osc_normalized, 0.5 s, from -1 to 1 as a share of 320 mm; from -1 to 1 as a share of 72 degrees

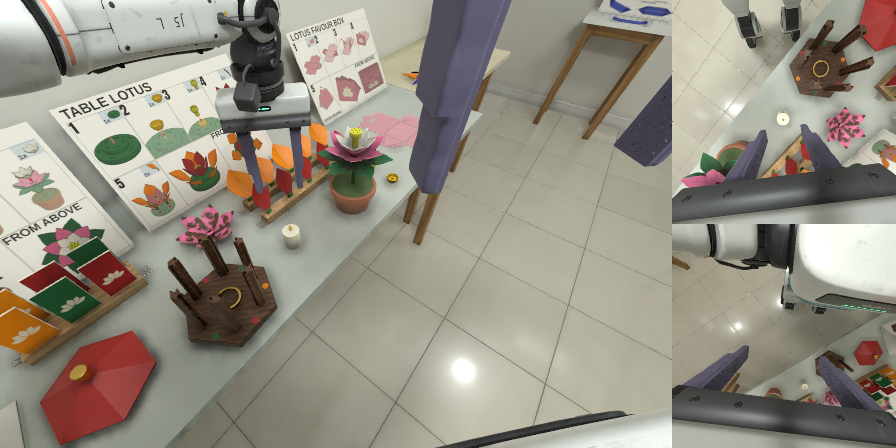R 262 -155 448, 0 0 -100, 0 100 0, 128. L 567 17 198, -1 0 -100, 0 100 0, 62. Base. Camera 147 -14 542, 65 -12 -75, -18 -98 0

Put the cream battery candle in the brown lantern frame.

[0.000, 0.000, 0.000, 0.000, 0.000, 0.000, -1.00, -0.001, 0.000, -0.251, 0.000, 0.000, 0.000, 0.03, 0.000, 0.000, 0.000]
